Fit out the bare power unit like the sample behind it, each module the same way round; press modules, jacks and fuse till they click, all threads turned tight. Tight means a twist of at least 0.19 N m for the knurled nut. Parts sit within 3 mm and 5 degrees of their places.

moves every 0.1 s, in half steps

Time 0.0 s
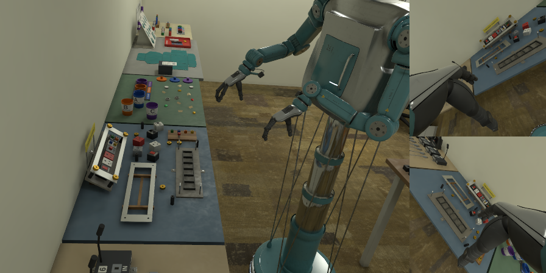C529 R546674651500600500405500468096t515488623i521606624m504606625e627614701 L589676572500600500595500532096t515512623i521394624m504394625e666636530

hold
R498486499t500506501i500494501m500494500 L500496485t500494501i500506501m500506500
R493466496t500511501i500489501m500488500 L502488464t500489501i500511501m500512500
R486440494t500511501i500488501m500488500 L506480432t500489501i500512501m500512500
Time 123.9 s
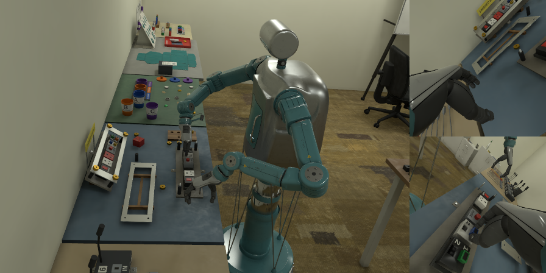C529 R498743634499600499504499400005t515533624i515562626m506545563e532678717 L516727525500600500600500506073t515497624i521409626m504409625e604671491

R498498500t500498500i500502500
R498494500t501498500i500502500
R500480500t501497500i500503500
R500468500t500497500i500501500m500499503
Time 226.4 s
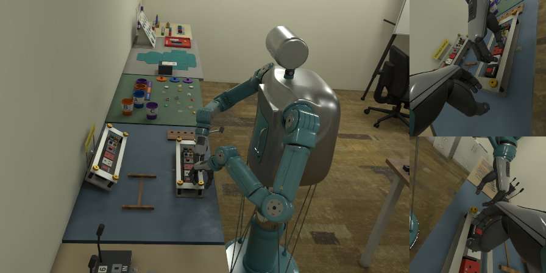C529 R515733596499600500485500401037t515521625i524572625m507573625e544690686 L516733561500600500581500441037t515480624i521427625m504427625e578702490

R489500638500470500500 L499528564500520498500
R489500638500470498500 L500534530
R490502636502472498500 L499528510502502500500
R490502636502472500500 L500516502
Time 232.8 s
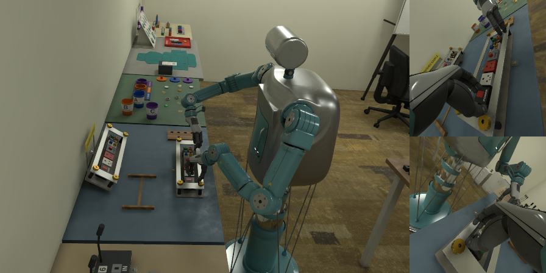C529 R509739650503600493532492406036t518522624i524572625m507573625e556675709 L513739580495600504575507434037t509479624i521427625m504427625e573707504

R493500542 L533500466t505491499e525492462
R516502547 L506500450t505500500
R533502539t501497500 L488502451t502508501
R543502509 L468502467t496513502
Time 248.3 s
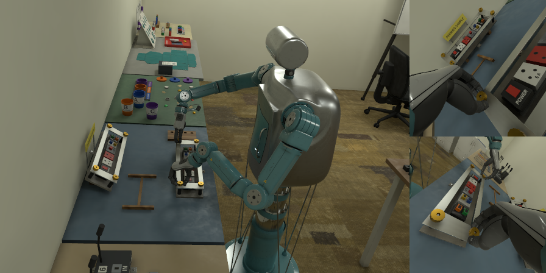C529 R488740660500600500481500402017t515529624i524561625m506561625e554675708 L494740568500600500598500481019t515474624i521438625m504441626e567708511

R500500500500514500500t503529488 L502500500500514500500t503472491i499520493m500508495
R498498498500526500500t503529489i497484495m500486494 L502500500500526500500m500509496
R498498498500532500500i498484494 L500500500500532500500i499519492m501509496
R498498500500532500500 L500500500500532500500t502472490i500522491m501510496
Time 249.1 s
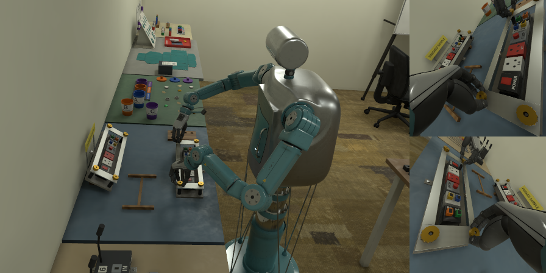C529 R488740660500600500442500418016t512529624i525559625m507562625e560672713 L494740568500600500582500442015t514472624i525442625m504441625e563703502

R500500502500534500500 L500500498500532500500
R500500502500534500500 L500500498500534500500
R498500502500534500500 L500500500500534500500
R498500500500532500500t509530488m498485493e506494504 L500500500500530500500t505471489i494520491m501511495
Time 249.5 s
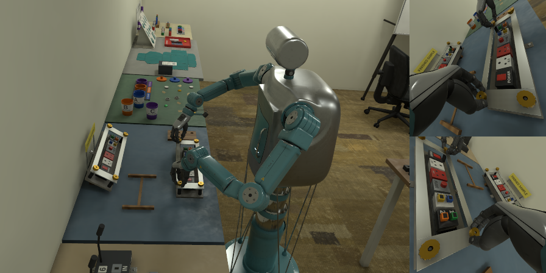C529 R488740660500600500425500434016t512530624i525559625m508562625e562671714 L494740568500600500565500424015t514472624i525442625m504441625e560699499

R498500500500520500500 L498500498500518500500
L498500498
hold
hold
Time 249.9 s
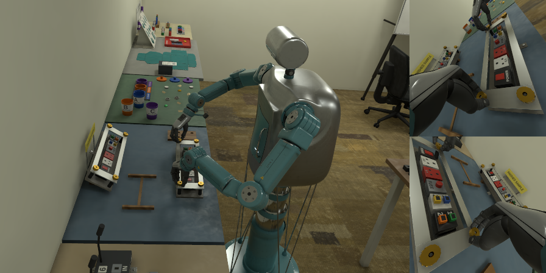C529 R488740660500600500421500439016t512530624i525559625m507562625e563671715 L494740568500600500561500421016t519472624i516440625m504443625e559698498

hold
R500500502500516500500t510530488i496486495 L500500498500514500500t499470488m501508496
R498500502500530498500 L500500498500530500500
R498500502500536498500 L500500498500536500500
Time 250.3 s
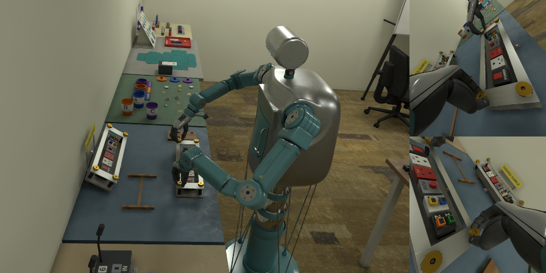C529 R488740660501600500414500449016t513530624i524560626m507562625e563671715 L494740568500600500550500413016t519472624i516439625m504442625e557696498

R498500502500534500500 L500500498498536500500t497471488
R498500502500524500500 L500500498498536500500
L498500498500536500500
L498500498500534498500t496471489
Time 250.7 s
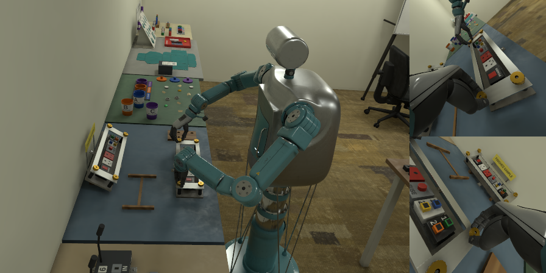C529 R488740660500600499408500461016t513530624i524560626m507562625e565673714 L494740568500600500526500403016t519472624i516439625m504442625e553693498

Rt511530488i497485494 L498500498500532500500
L498500498498522500500
Lt496471488i503523490
hold
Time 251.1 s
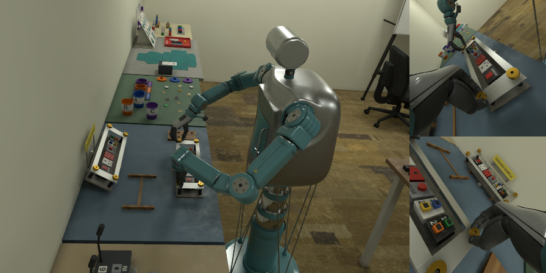C529 R488740660500600499408500461017t514529624i523560626m507562625e565673714 L494740568500600500513500401016t517472624i516439625m504442625e550692500

hold
Lt496471488i504524490
hold
hold
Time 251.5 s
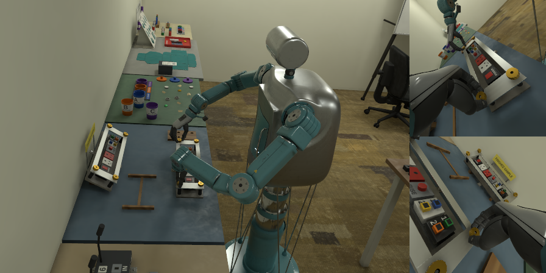C529 R488740660500600499408500461017t514529624i523560626m507562625e565673714 L495740568500600500513500401016t512472624i521441626m505441625e550692500

R498500502502514500500 Lt500485496i499511496m500505498
R498500502502526500500 L496498498t504500501i498500500m500501500
R500500502500530500500 L494496498t504501500i496498500m499500500
R500500502500528500500 Lt503501500i497498500m500499500
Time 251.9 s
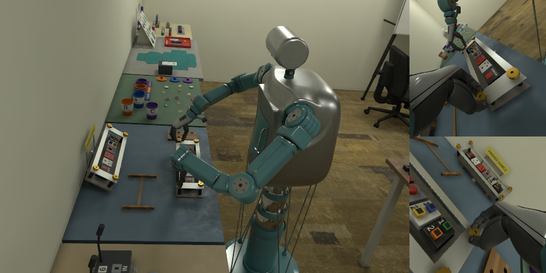C529 R488740660500600499403500476017t514529624i523560626m507562625e565676713 L494740568500600500513500401021t515474624i519437626m504440626e550692500

R498500502500520500500 Lt501502499i498498499m500499499
Li499499499m500498499
Rt512531488 Lt500507500i501491499m500490500
Li501489499m500488500
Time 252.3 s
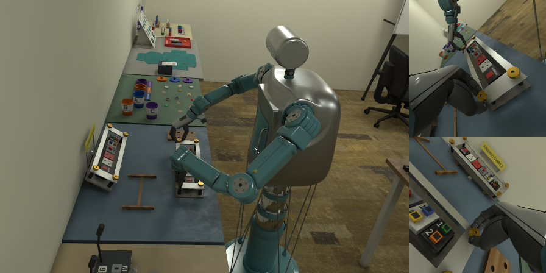C529 R488740660500600499402500481017t513529624i523560625m507562625e566677712 L494740568500600500513500401030t515478624i518432625m504434625e550691500

Lt500503501
Li503497500
Li502501501m500499500
hold
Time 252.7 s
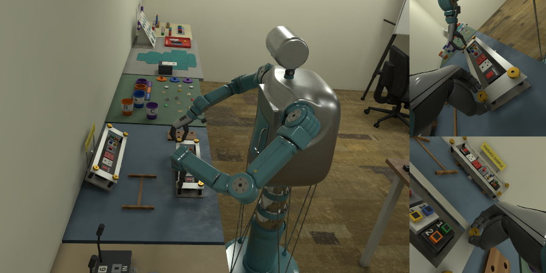C529 R488740660500600499402500481017t513529624i523560625m507562625e566677712 L494740568500600499513500401038t515480625i521426625m504427625e550691500

hold
R500498502t507516495i499492497m499492496 L500500500500468500500
Rt500501500i500499500m500499500 L500500500500434500500i501500500
Rt500499500i500501500m500501500 L502502500500408500500
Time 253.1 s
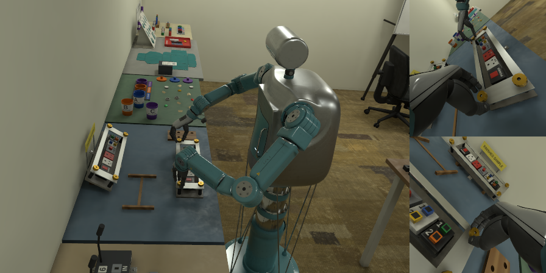C529 R488740660500600499402500481019t513528624i524561626m506563626e566677712 L494740568500600499543499410038t515480625i521427626m504427625e553693498

Rt500499500i499502500m500502500 L502502500500396500500
R500498500t501498500i499502500m500502500 L500502500502394502500
R500494500t501498500i499502500m500503500 L500500502502402502500
R500486500t502493500i500509500m500508500 L500500500500418500500
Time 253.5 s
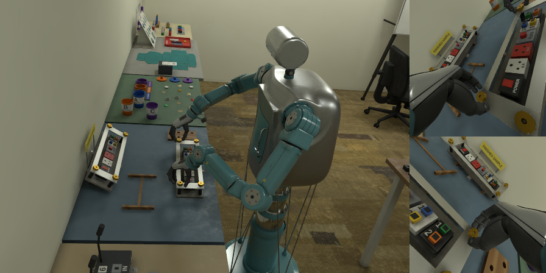C529 R488739660500600500402500482024t513525624i523564626m507565626e566677713 L494740568500600500592500460038t515480625i521427626m504427625e563703503

R500480500t502493500i500511499m500508500 L500500500500438500500
R500472500t501496500i501508499 L500502500498466500500
R502470500500498498500 L500502500498488500500
R510480499500482500500
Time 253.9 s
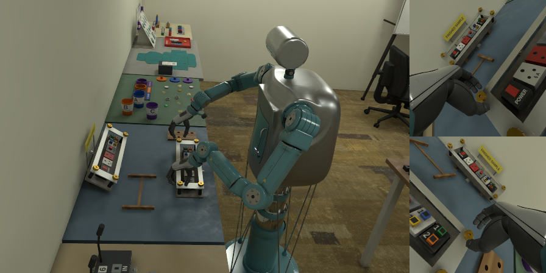C529 R488733660500600500402500480038t515520624i524573625m507573626e565674714 L494740568500600500598500481038t515480625i521427626m504427625e566707509

R518492499500464500500
R526500502500444498500
R532502502500432498500
R534502505500428500500
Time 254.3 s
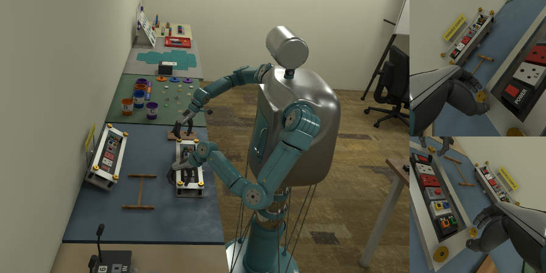C529 R494733660501600500418501442038t515520624i524573625m507573626e567667718 L494740568500600500598500480038t515480625i521427626m504427625e566707510

R534500505500426500500
R534500503500426500500
R536502501498424500500
R536502501498424500500
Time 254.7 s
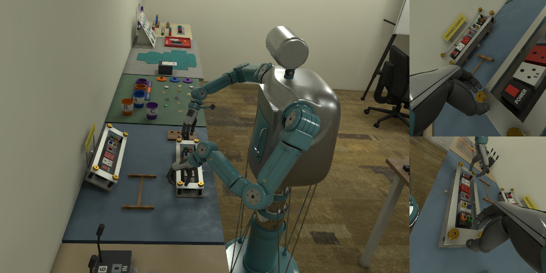C529 R501734661500600500459500409038t515520624i524573625m507573626e567663719 L494740568500600500598500480038t515480625i521427626m504427625e566707510

R534500501498424500500
R534502501500424500500
R532506500500426500500
R528508500500434500500
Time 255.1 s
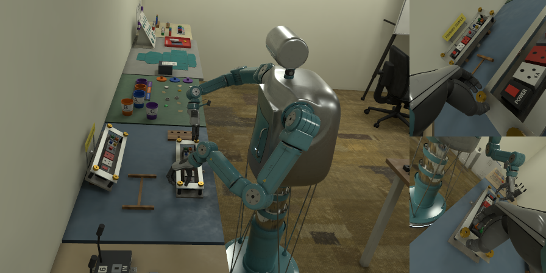C529 R508734661500600500511500401038t515520624i524573625m507573626e563667716 L494740568500600500598500480038t515480625i521427626m504427625e566707509

R522512502500446500500
R514524501502466500500
R506532500502484500500
R502526500
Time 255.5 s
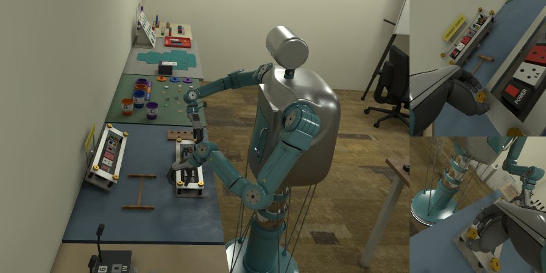C529 R511739661500600500532500405038t515520624i524573625m507573626e560671713 L494740568500600500598500480038t515480625i521427626m504427625e566707509

R500514500
hold
hold
hold
L490494497501500508500
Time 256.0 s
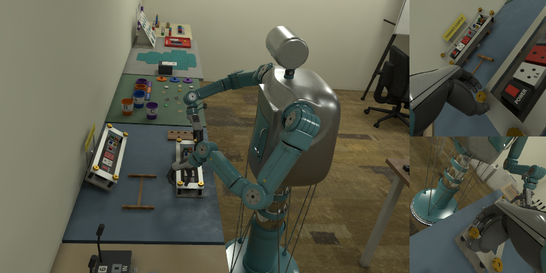C529 R511740661500600500532500405038t515520624i524573625m507573626e559672713 L494740568500600500598500480038t515480625i521427626m504427625e566707510

L479490492503500514500
L465494489503500512500
L451498488
L441498506t499493499
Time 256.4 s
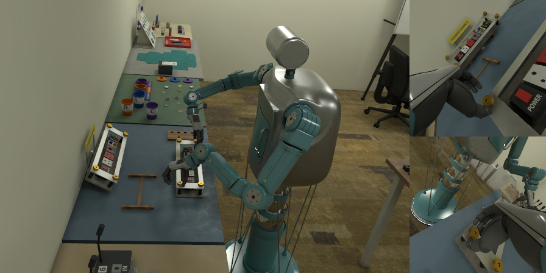C529 R511740661500600501532501405038t515520624i524573625m507573626e560672713 L488739566494600501598507480048t514490625i521427626m504427625e565706509

L446498530t501487499
L484500555t505488499
L526500554t502497500
L546500522t501501500
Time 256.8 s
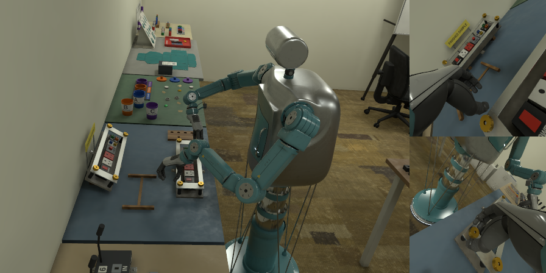C529 R511740661500600500532500405038t515520624i524573625m507573626e560672713 L484739574493600501598507480035t515477624i521427626m504427625e560706516

R500500500 L543500483
L531502460t500502500
L516500453
L487500457t494503501e496490468
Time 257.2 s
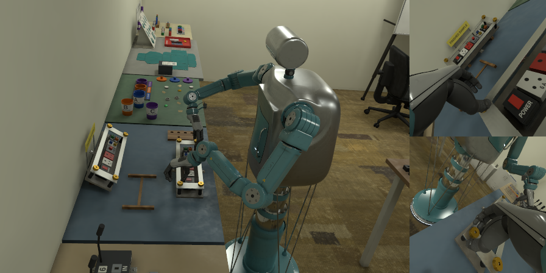C529 R511740662500600500532500405038t515520624i524573625m507573626e560672713 L491739570493600502598508480032t525474624i521427626m504427625e566707511

L463502463t488507501e479484482
L459502463t487507501e479484488
L469504460t482501500e489488483
L499504458t477496500
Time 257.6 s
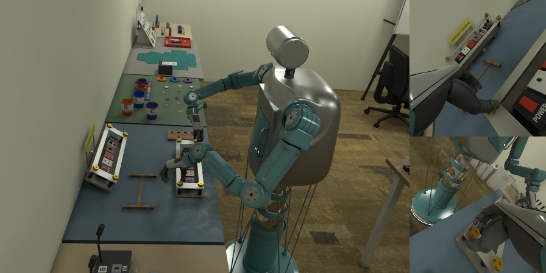C529 R511740662500600500532500405038t515520624i524573625m507573626e560672713 L486738568494600503598507481046t537488624i521427626m504427625e563705509

L529506464t472492500
L539514487494502494500t469490500
L537526521493502485500t476492499
L520510530497502490500t493497500
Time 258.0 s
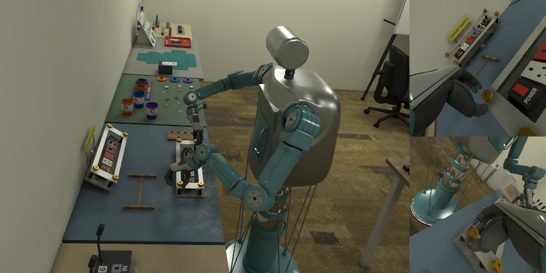C529 R510740661500600501532501405038t515520624i524573625m507573626e559672713 L493740566498600501598502481037t508479624i521427626m504427625e566706508

Lt505500501
Lt508502501
Lt507501501
hold
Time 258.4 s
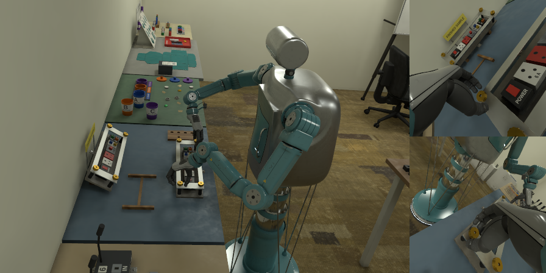C529 R511740661500600501532501405038t515520624i524573625m507573626e559672713 L494740568500600500598500481037t513479625i521427626m504427625e566707509

L500500502
Lt501500500
L500500502
hold
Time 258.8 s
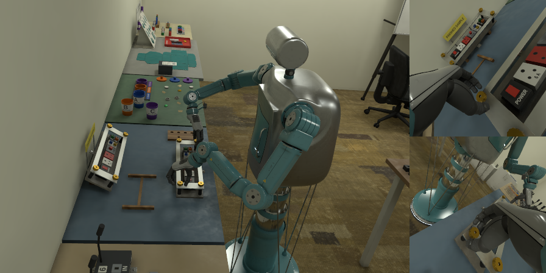C529 R511740661500600501532501405038t515520624i524573625m507573626e560672713 L494740568500600500598500481037t515479625i521427626m504427625e566707509

hold
hold
R500498500t500506500i500496500m500494500 Lt500494500i500506500m500505500
hold
Rt500506500m500494500 Lt500494500i500506500m500505500
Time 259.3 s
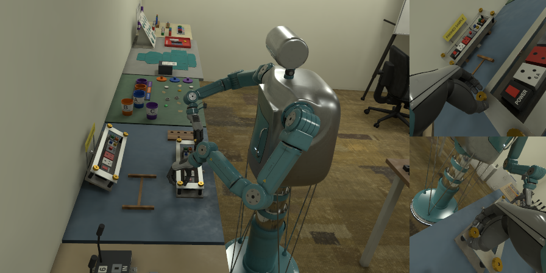C529 R511740661500600500532501405029t515525624i524570625m507568626e560672713 L494740568500600500598500481028t515475625i521432626m504431625e566707509

Rt500505500i500496501m500494500 Lt500494500i500507500m500505500
Rt500504500m500494500 Lt500499500i500506500m500505500
Rt500499500i500495500m500494500 L498502500i500507500m500505500
Ri500493500m500499500 Lt500500499i500507499m500505500
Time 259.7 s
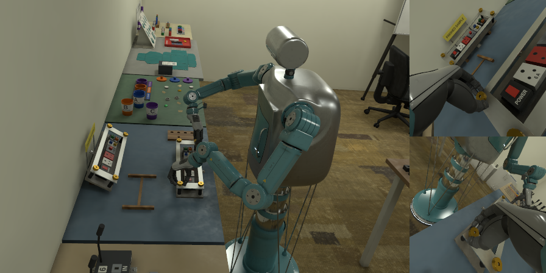C529 R511740661500600500532501405023t515526625i524566626m507563626e560671713 L494740568500600500598500481022t515474625i522438626m504437625e566707509

R500502500i500493499 Li500501499m500505500
Ri500494500m500500499 Lm500505500
Rt500503499i499498499m500498499 Lm500506500
Rt501514497i498494498m499493497 Lt501488497i499509498m500503498
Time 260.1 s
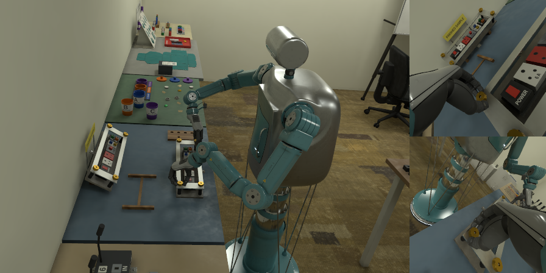C529 R511740661500600500532500405021t515526624i524562626m507563625e560672713 L494740568500600500598500481020t515475624i522438625m504441626e566707509

R500500502498502500500t503524493i498489496m499488495 L500500500498502500500t502479494i499515495m500505496
R500500500498512500500t503526491i498486495m499487494 L502500498498512500500t502476493i499516495m500506496
R500500500500524500500t502520494i498488496m500489496 L500500498500524500500i499514495
R500500500500532500500 L500498498500532500500t502479494
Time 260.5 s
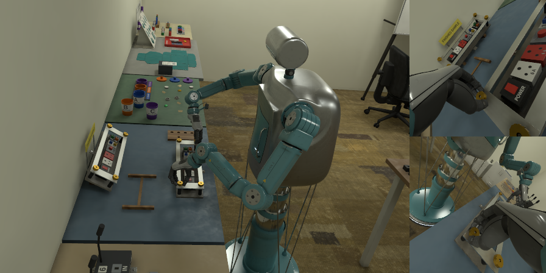C529 R511740661500600500521500402017t514529624i524561625m506561625e561671714 L494740568500600500595500469017t516472624i522440625m504441625e565706507

R500500500500534500500 L500498500500534500500t502476492i498516494m501508497
R500500500500534500500 L500500500500534500500t501474490i498519492m501508496
R500500500500532500500 L500500500500534500500t500471489i498521491m501509496
R498500500500532500500t506523492i498489496m499488494 L500500500500534500500
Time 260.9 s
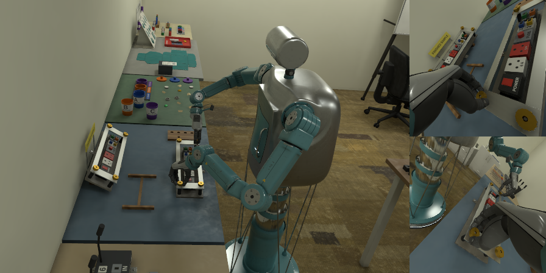C529 R511740661500600500497500400017t512529624i524560625m507561626e566668717 L494740568500600500585500447015t519471624i522440626m504442625e563702502

R498500500500534500500t507526490i497488495m499486493 L498500500500534500500t498472489
R498498500500534500500t507528489i497486495m499485493 L500500500500534500500t497472489
R500500500500534500500t507528489 L500498500500534500500
R498500500500534500500 L500500500500534500500
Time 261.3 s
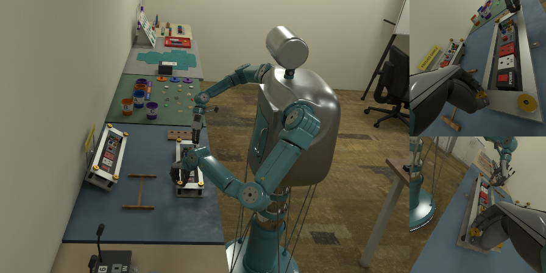C529 R511740661500600500473500404016t512529624i524560625m507561625e569665719 L494740568500600500570500429015t520471624i521440626m504442625e560699498

R500500500500530500500t508528489 L500500500500530500500
R498500500500520500500 L500498500500520500500t495472489
hold
hold
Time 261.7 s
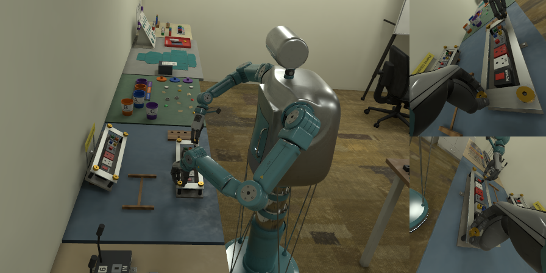C529 R511740661500600500462500408016t511529624i524559625m507561625e571663720 L494740568499600500561500421015t520471624i521440626m504442625e558696497

Lt493472489
Rt510528489
hold
hold
Lt492472489m500507497
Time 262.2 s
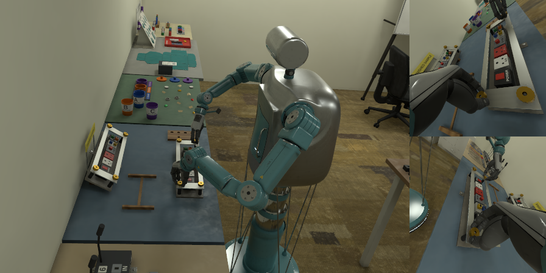C529 R511740661500600500462500407016t512529624i524559625m507561625e571663720 L494740568499600500562500421015t520471624i521440626m504442625e558696497

R500500500
L498498498
Lt492472489m501508496
hold
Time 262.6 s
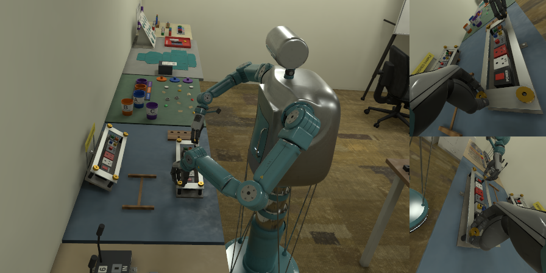C529 R511740661500600500462500407016t513529624i524560625m507561625e571663720 L494740568500600500562500421015t518471624i521440626m503442625e558696497

Rt510528489i497486494m498485492
Lt491472489
hold
R500500500500508500500 L498498498500510500500
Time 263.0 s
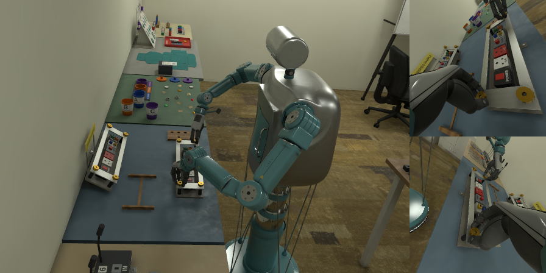C529 R511740661500600500462500408016t514529624i524560625m505560624e571663720 L494740568500600500561500421016t517471624i521440625m504442625e558696497

R500500502500522500500 L498498498500524500500
R498500502500534500500 L496498498500532500500
R498500500500536500500 L496498498500536500500t491472488
R500500500500528500500m501486494 L496498498500530500500
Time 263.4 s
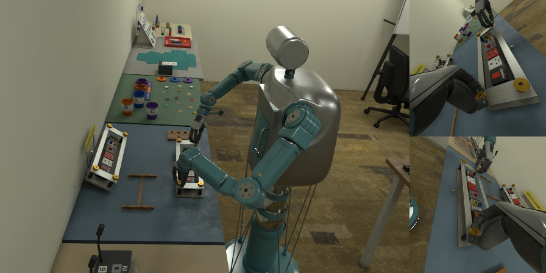C529 R511740661500600500443500418016t515529624i524560625m505560624e573661721 L494740568500600500543500410016t517472624i521440626m504442625e555694496

R500500500500516500500 L498498498500518500500
hold
hold
R500500500
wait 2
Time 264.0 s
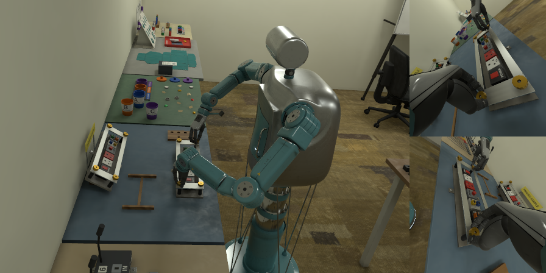C529 R511740661500600500440500420016t514529624i524560625m506561625e573660722 L494740568500600500539500408016t516472624i521440626m504442625e554693496

R500500500500516500500 Lt494485495i499511496m501504498
R500500500500530500500 L496496498t501500500i500501500m500501500
R500500500500536500500e504494502 Lt500501500i500499500m500499500
R500500502500534500500 L498494500t499501500i500499500m500498500
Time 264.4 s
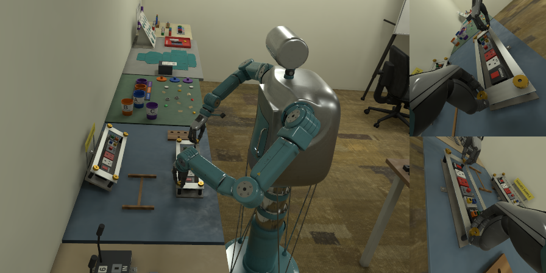C529 R511740661500600500426500433016t513529624i524559625m507561625e574659722 L494740568500600500539500408020t517474624i521437626m504441625e554693496

R498500502500524500500 L500496500t499501500i500499500m500497500
Lt499502500i500498500m500497500
Lt499507500i500491499m500490500
Rm499484492 Lt499508500i500489499m500489500
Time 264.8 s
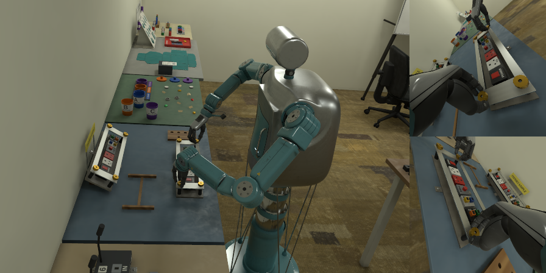C529 R511740661500600500422500438016t513529624i525559625m507561625e575659722 L494739568500600500538500408030t516478624i521432626m504434625e553693496

Lt499504500i500492499
Lt499500500i500497500
Rt511529489m498484492
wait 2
R500498500t506515496i498493498m499492497 L500488500
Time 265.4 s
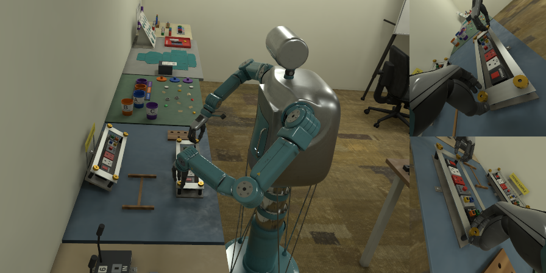C529 R510740661500600500422500438016t513529624i525559625m507561625e575659722 L494739568500600500538500408037t515480624i521426625m504428625e553693496

Rt499500500i500500501m501500500 L504474500500498500500
Rt500499500i500501500m501501500 L518468501500488500500
R500498502t500499500i500502500m500501500 L538474503500478500500
R500496502t501499499i500502499m500502499 L560486505500468500500
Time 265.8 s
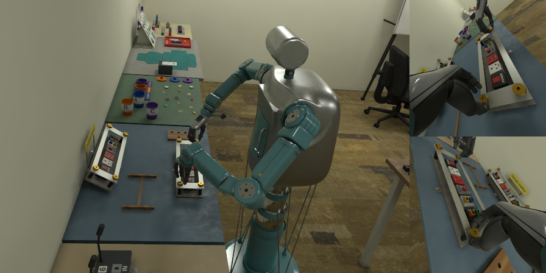C529 R510740661500600500421500438021t512527624i525562626m508563626e575659722 L498734568500600500546500411037t515480624i521427625m504428625e555693494

R500494500t501498499i500502499m500502499 L572494506500460500500
R500488500t502493500i500509499m500509499 L572500506500460500500
R500480500t502493501i499512500 L564504505500464500500
R500472500t502495501i499509501m499507501 L548514504500470498500
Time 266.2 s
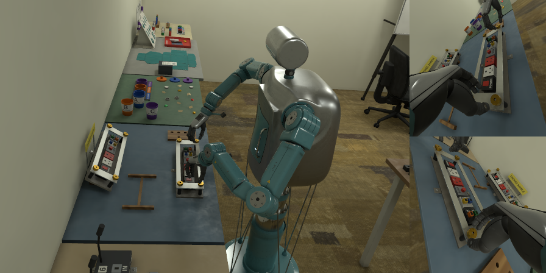C529 R510737661500600500421500438033t514522624i525570625m508570625e575658723 L512734569499600500568501427037t515480624i521427625m504428625e567698491

R500468502500504500500i499503501 L532524502500478498500
R495468512500516500500t501500500 L516528501500488500500
R492472523500532500500 L506526500
R489476535500550500500 L500518500
